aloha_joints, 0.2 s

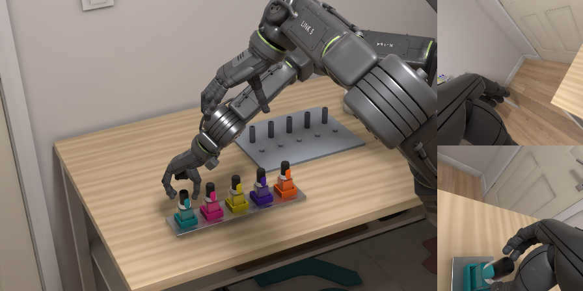R joints 96 4 -116 69 66 -52 75, 631 48 84, 0 0 -100, 99 11 0, 36, tips 13 15 105, 20 64 105, 6 63 105, -8 35 52, -18 33 47. L joints 166 45 -131 117 105 -81 78, 433 218 412, 0 0 -100, -93 -38 0, 81, tips 13 10 103, 18 -89 104, 3 -90 105, -11 -90 102, -24 -88 86. Torso joints 684. Base. Camera 34 1256 993, 33 -80 -51, -93 -36 -4
[2.902, 0.784, -2.291, 2.043, 1.829, -1.420, 1.356, 1.00, 0.013, 0.010, 0.103, 0.018, -0.089, 0.104, 0.003, -0.090, 0.105, -0.011, -0.090, 0.102, -0.024, -0.088, 0.086, 1.670, 0.063, -2.023, 1.210, 1.154, -0.910, 1.314, 0.45, 0.013, 0.015, 0.105, 0.020, 0.064, 0.105, 0.006, 0.063, 0.105, -0.008, 0.035, 0.052, -0.018, 0.033, 0.047, 0.684, 0.000, 0.000, 0.000]

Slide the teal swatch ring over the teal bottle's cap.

[2.902, 0.784, -2.291, 2.047, 1.827, -1.419, 1.359, 1.00, 0.013, 0.010, 0.103, 0.018, -0.089, 0.104, 0.003, -0.090, 0.105, -0.011, -0.090, 0.102, -0.024, -0.088, 0.086, 1.778, 0.154, -1.990, 1.410, 1.169, -0.993, 1.366, 0.46, 0.013, 0.015, 0.105, 0.020, 0.064, 0.105, 0.006, 0.064, 0.105, -0.008, 0.035, 0.053, -0.018, 0.033, 0.049, 0.685, 0.000, 0.000, 0.000]
